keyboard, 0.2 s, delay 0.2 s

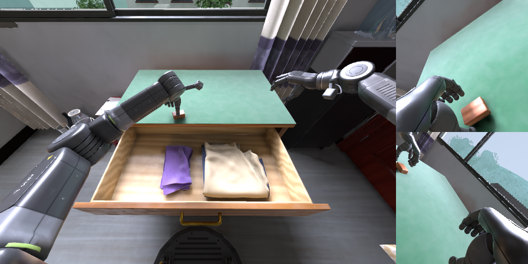R 362 340 512, -22 91 35, -66 -40 64, 54, tips 15 13 124, 21 81 125, 4 81 125, -13 82 121, -27 84 110. L -108 424 504, -2 100 3, 31 4 -95, 62, tips 15 -8 124, 21 -85 125, 4 -86 125, -12 -86 121, -27 -88 109. Base. Head 0 39. Camera 630, 0 76 65, 100 0 0

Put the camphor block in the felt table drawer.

L> f1 s1 x2 thumb 0 -3 0 index 0 2 0 middle 0 3 0 ring 0 3 0 little 0 3 0
